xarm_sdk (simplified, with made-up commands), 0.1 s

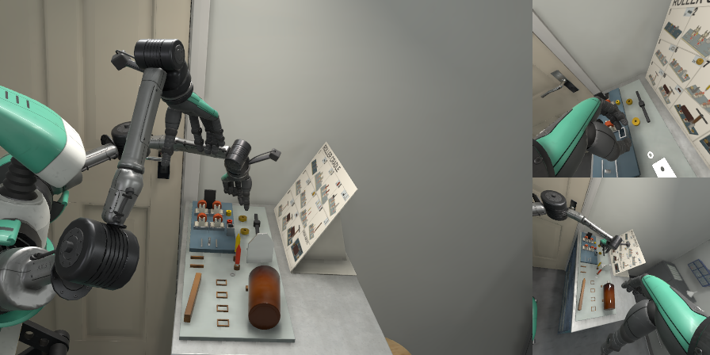R 404 -169 1305, 0 -1 -100, 70 71 -1, 96, tips 15 -12 123, 21 106 124, 4 106 125, -13 107 122, -28 104 102. L 646 255 1008, 21 1 -98, -4 -100 -2, 22, tips 15 -28 124, 24 -65 126, 6 -65 125, -10 -40 66, -21 -39 60. Base. Camera 260 -1162 1648, 28 89 -35, 96 -26 10
right.set_servo_cartesian([404.0, -168.6, 1305.1, -179.4, 0.4, 135.6])
right.set_gripper_position(850)
right.move_thumb(14.9, -12.1, 123.1)
right.move_index(21.1, 105.7, 124.2)
right.move_middle(4.0, 106.3, 125.3)
right.move_ring(-12.5, 106.7, 121.6)
right.move_little(-28.1, 104.4, 102.2)
left.set_servo_cartesian([646.4, 255.2, 1008.3, -178.7, -12.3, -2.8])
left.set_gripper_position(192)
left.move_thumb(14.9, -28.2, 124.2)
left.move_index(23.9, -64.8, 125.6)
left.move_middle(6.2, -65.1, 125.1)
left.move_ring(-9.6, -40.5, 66.1)
left.move_little(-21.0, -39.0, 59.6)
base.move(0.0, 0.0, 0.0)

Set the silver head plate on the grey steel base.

right.set_servo_cartesian([403.7, -168.8, 1304.9, -179.4, 0.4, 135.6])
right.move_thumb(14.9, -12.0, 123.1)
left.set_servo_cartesian([662.9, 199.3, 1011.1, -179.0, -15.3, -1.2])
left.set_gripper_position(189)
left.move_thumb(14.9, -28.7, 124.2)
left.move_index(23.8, -64.3, 125.6)
left.move_middle(6.1, -64.9, 125.2)
left.move_ring(-9.6, -40.6, 66.2)
left.move_little(-20.8, -38.9, 59.6)
